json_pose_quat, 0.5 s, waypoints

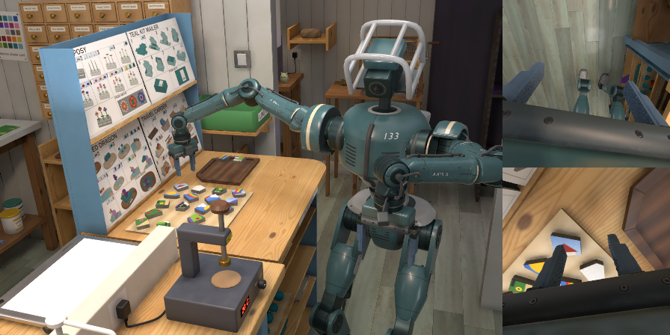R 156 -766 72, 0 1 -100, -97 25 1, 58. L 537 215 211, 0 0 -100, 0 -100 0, 110. Base. Camera 1554 583 886, -74 -54 -39, -57 82 -5
{"right": {"position": [0.156, -0.766, 0.072], "rotation": [0.000, -0.612, 0.791, 0.004], "gripper": 0.058}, "left": {"position": [0.537, 0.215, 0.211], "rotation": [0.000, -1.000, -0.001, 0.000], "gripper": 0.110}, "base": [0.000, 0.000, 0.000]}

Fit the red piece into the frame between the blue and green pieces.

{"right": {"position": [0.195, -0.762, 0.058], "rotation": [0.001, -0.529, 0.848, 0.001]}}
